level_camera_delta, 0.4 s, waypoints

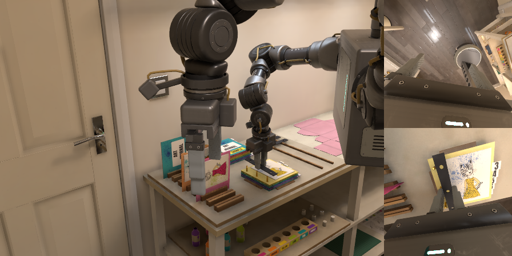R 235 653 1306, 2 99 11, 81 -8 58, 21. L 13 274 542, 0 100 0, 25 0 97, 110. Base. Camera 1521, -1 35 94, 100 4 0

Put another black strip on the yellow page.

R494500494500500500479 L499501500 B499500500
